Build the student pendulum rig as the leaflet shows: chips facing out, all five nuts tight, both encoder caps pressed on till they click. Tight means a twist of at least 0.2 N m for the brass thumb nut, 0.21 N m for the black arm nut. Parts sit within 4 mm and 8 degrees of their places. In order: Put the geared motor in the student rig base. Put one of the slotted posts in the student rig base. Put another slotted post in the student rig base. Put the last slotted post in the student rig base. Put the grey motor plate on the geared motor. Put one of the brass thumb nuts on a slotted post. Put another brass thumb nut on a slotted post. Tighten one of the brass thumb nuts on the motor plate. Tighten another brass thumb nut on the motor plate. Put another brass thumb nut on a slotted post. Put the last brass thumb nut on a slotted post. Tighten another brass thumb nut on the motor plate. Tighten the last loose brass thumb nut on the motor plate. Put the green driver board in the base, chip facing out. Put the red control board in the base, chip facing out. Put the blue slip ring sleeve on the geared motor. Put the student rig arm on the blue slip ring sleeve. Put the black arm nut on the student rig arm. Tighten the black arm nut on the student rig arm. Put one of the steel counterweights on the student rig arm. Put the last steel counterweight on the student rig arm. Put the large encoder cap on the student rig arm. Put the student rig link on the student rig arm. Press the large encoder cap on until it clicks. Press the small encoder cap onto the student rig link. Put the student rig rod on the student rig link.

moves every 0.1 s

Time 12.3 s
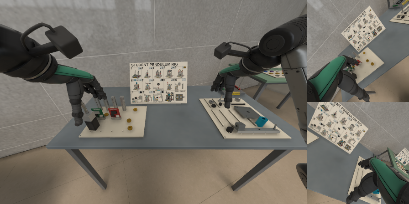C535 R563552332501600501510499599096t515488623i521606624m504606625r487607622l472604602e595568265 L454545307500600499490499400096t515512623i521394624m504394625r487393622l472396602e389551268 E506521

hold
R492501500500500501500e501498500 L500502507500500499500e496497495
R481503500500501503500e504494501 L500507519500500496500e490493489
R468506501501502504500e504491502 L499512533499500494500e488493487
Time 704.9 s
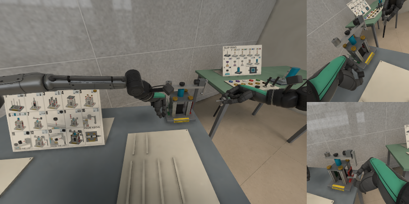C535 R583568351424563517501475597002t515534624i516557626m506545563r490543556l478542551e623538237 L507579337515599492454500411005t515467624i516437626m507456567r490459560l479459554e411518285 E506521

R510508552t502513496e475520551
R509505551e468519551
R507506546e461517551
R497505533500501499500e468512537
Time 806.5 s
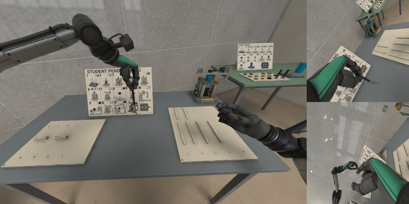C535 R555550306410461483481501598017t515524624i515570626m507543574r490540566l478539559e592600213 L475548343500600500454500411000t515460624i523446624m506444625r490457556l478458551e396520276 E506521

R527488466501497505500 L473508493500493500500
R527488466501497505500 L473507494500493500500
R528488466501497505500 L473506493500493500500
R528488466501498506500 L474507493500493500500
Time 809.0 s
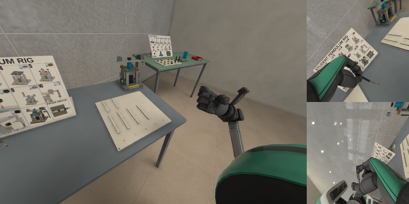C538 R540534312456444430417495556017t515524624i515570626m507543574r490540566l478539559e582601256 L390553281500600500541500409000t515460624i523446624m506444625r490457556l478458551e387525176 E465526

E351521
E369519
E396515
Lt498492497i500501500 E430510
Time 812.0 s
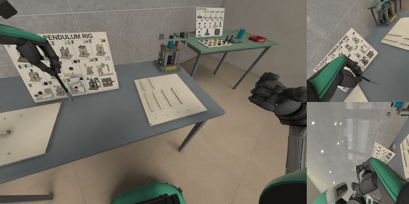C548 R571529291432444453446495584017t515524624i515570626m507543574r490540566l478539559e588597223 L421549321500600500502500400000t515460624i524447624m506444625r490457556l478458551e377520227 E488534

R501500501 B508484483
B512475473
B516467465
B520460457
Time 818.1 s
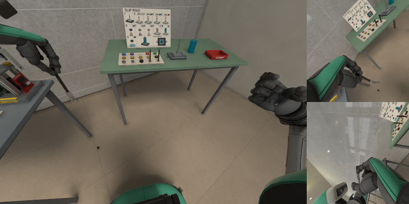C549 R571529292432444453446495584017t515524624i515570626m507543574r490540566l478539559e586597220 L421549321500600500502500400000t515459623i523447624m506445625r490457556l478458551e375520226 E488534

Lt498492498m500507497 B532463536
B529466533
Lt498492497 B525470529
B522474525
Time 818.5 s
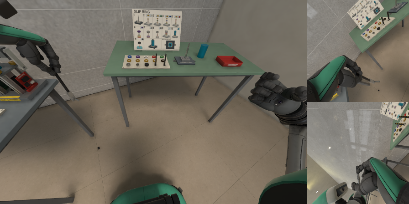C549 R571530292432444453446495584017t515524624i515570626m507543574r490540566l478539559e586597221 L421549321500600500502500400000t515459624i523447624m506444625r490457556l478458551e376520226 E488534

B518478521
B515482518
B511486513
B507491509
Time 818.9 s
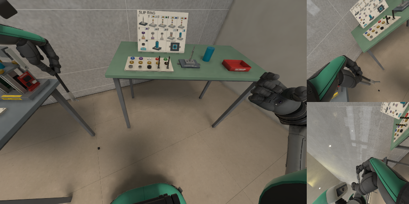C549 R571529292432444453446495584017t515524624i515570626m507543574r490540566l478539559e587597222 L421549321500600500502500400000t515459624i523447624m506445625r490457556l478458551e376520226 E488534

B504495505
hold
hold
hold
hold
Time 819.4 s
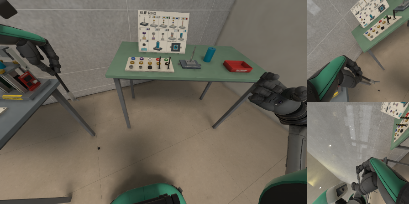C549 R571529292432444453446495584017t515524624i515570626m507543574r490540566l478539559e588597223 L421549321500600500502500400000t515459624i523447624m506445625r490457556l478458551e377520227 E488534

hold
R500502500 L500502500e500507501
R500508501e496509503 L500509501e499517505
R500515502499500500500e494518505 L500517501499500500500e498529508
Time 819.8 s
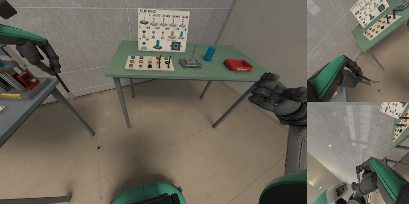C549 R571530291432444453446495584017t515524624i515570626m507543574r490540566l478539559e587596223 L422549321500600500502500400000t515459624i523447624m506445625r490457556l478458551e377521227 E488534

R499521502e494525505 L499523502e497537509
R499526502e494528505 L499528501499500500500e497542509
R500527501500500500500e494528504 L500528501e497540508
R500523500e496526504 L500523500e497535508
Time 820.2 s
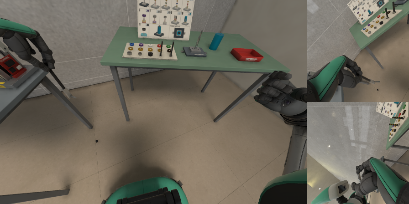C553 R572528285432443454446496584017t515524624i515570626m507543574r490540566l478539559e585594218 L423548315500600499502499400000t515459624i523447624m506445625r490457556l478458551e377525225 E488534

R500520499e498526505 L500521500e497533508
R500522500e498527505 L500522500e497534508
R500523501e498528505 L500523500499500500500e498535509
R500521500e498527505 L500521500e498535510
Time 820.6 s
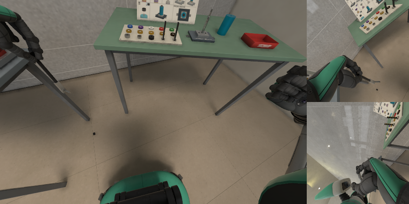C556 R574523279431444454447496584017t515524624i515570626m507543574r490540566l478539559e585591213 L424544309500600499502499400000t515459624i523447624m506445625r490457556l478458551e376525222 E488534

R500519499500500500500e498526505 L501519499e498533510
R500520499e498526505 L501519499e498533510
R500520499e498527506 L500519499e498533510
R501520499e497528507 L500520499e498535511
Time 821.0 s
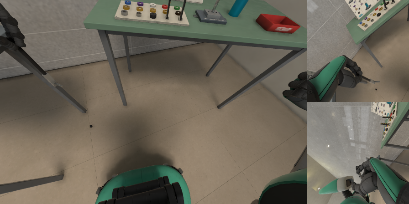C560 R575517272431444455447496585017t515524624i515570626m507543574r490540566l478539559e585588208 L426538303500600499501499400000t515459624i523447624m506445625r490457556l478458551e377525221 E488534

R500519499e497528508 L500518499501500500500e499536512
R500515498e499527509 L500513499e499535515
R501509497501499500500e501524510 L500507498t497492497m500508496e501531517
R501502498502500501500e500514508 L500500498e502519513
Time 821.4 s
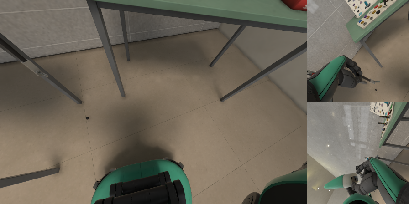C564 R577509264431444455447496585017t515524624i515570626m507543574r490540566l478539559e586586205 L427529297500600500500500400000t515459624i523447624m506445625r490457556l478458551e377525221 E488534

R500499498501500501500e499504503 L501497498e501507506
L501498499501500500500
L500501500500500500500
hold
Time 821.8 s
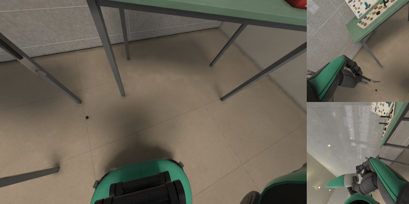C564 R576508264431444454448495585017t515524624i515570626m507543574r490540566l478539559e585587206 L427528297500600500500500400000t515459624i523447624m506445625r490457556l478458551e377527223 E488534

L500503500
L499513499500499500500
L497525499500498500500
R500500500 L494536500500496500500
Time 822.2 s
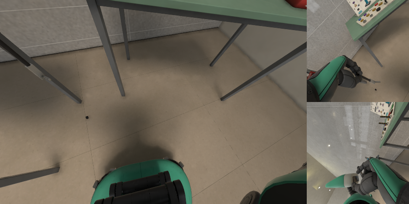C564 R577509264431444454448495585017t515524624i515570626m507543574r490540566l478539559e585587206 L427535297500600500502500400000t515459624i523447624m506445625r490457556l478458551e376528219 E488534

L494542500500496500500
L494545499500496500500
L494545499500495500500
L494545499500495500500
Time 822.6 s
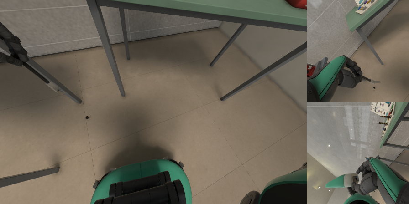C564 R577509264431444454448495585017t515524624i515570626m507543574r490540566l478539559e585587206 L424554297500600500509500400000t515459624i523447624m506445625r490457556l478458551e375528208 E488534

L494544499500496500500
L493544499500496500500
L493543499500495500500
L495539499500496500500
